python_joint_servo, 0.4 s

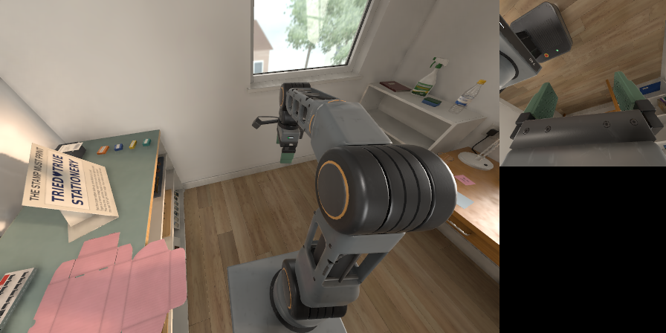R joints 9 2 101 0 77 -88, 439 -57 361, 0 0 -100, 98 -20 0, 94. Torso joints 512. Base. Head -11 46. Camera 20 150 741, 68 -14 -72, -20 -98 0
arm.servo_j([0.153, 0.028, 1.764, 0.003, 1.347, -1.527])
arm.gripper.move(0.094)
torso.move(0.512)
base.move(0.000, 0.000, 0.000)
head.move(-0.201, 0.800)

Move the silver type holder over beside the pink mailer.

arm.servo_j([0.153, 0.024, 1.767, 0.004, 1.347, -1.528])
base.move(0.093, 0.001, 0.011)
head.move(-0.202, 0.798)
